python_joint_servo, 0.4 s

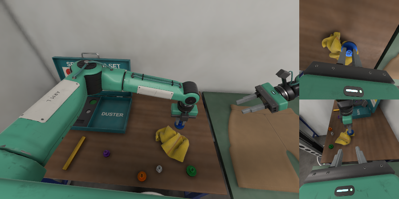R joints 76 77 -83 98 -39 73 -86, 516 -353 259, -8 82 -57, 100 9 0, 40. L joints 84 3 -101 90 84 -78 89, 504 -116 120, 0 -1 -100, 1 -100 1, 18. Torso joints 709. Base. Head 5 47. Camera 135 4 679, 67 6 -74, 9 -100 0
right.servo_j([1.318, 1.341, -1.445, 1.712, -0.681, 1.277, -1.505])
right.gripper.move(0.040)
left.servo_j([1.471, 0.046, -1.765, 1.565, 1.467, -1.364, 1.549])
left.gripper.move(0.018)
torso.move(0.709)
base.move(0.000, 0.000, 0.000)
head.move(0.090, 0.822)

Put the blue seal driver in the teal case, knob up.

right.servo_j([1.315, 1.342, -1.446, 1.711, -0.681, 1.276, -1.510])
left.servo_j([1.478, 0.273, -1.786, 1.683, 1.451, -1.341, 1.443])
left.gripper.move(0.000)
torso.move(0.712)
head.move(0.091, 0.823)
